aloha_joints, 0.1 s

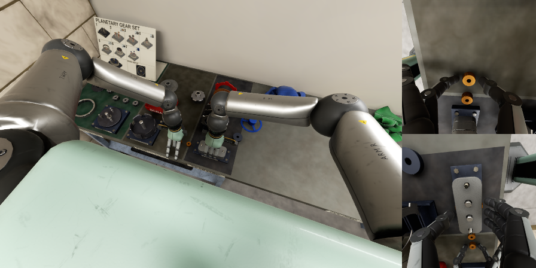R joints 75 0 -108 85 -71 -15 -5, 418 63 938, 1 0 -100, -100 -1 -1, 57, tips 0 -39 145, 23 36 147, 0 36 147, -23 36 147. L joints 78 43 -125 103 -49 -18 -33, 418 248 879, 1 -1 -100, 100 1 1, 36, tips 0 27 145, 23 -102 129, 0 -26 146, -23 -103 129. Torso joints 929. Base. Head 19 62. Camera 117 24 1636, 44 15 -89, 33 -95 0
[1.364, 0.750, -2.174, 1.800, -0.851, -0.312, -0.579, 0.28, 0.000, 0.027, 0.145, 0.023, -0.102, 0.129, 0.000, -0.026, 0.146, -0.023, -0.103, 0.129, 1.301, -0.005, -1.877, 1.491, -1.247, -0.258, -0.083, 0.45, 0.000, -0.039, 0.145, 0.023, 0.036, 0.147, 0.000, 0.036, 0.147, -0.023, 0.036, 0.147, 0.929, 0.000, 0.000, 0.000, 0.331, 1.083]

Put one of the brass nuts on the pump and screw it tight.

[1.367, 0.751, -2.174, 1.804, -0.853, -0.313, -0.577, 0.28, 0.000, 0.027, 0.145, 0.023, -0.102, 0.129, 0.000, -0.026, 0.146, -0.023, -0.103, 0.129, 1.366, 0.052, -1.915, 1.591, -1.221, -0.223, -0.043, 0.57, 0.000, -0.047, 0.145, 0.023, 0.045, 0.147, 0.000, 0.045, 0.147, -0.023, 0.045, 0.147, 0.928, 0.000, 0.000, 0.000, 0.331, 1.083]
